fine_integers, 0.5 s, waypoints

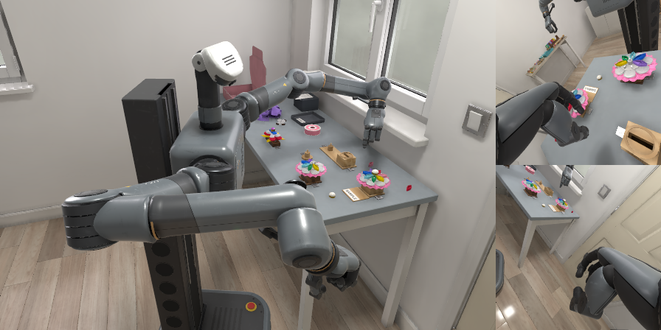R 343 -405 203, -1 0 -100, 74 67 -1, 8, tips 17 29 108, 25 63 109, 6 44 75, -13 40 67. L 594 392 142, -1 0 -100, 19 98 0, 14, tips 17 -25 124, 25 -67 125, 6 -44 75, -13 -40 67. Base. Camera 235 -897 757, -8 87 -49, 100 8 -1
34346,-40530,20329,-12671,-28679,43,756,1706,2935,10755,2542,6309,10888,560,4373,7489,-1312,4038,6662,59370,39194,14223,-2949,-31197,-55,1363,1668,-2529,12363,2531,-6691,12540,560,-4392,7483,-1309,-4015,6680,0,0,0

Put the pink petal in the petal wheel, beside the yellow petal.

34347,-40533,20339,-12674,-28682,49,762,1716,2941,10755,2587,6326,10887,560,4374,7500,-1333,4036,6589,60239,42893,12280,8398,-30239,-16,1355,1678,-2524,12360,2503,-6700,12538,560,-4421,7472,-1313,-4015,6691,1,0,0
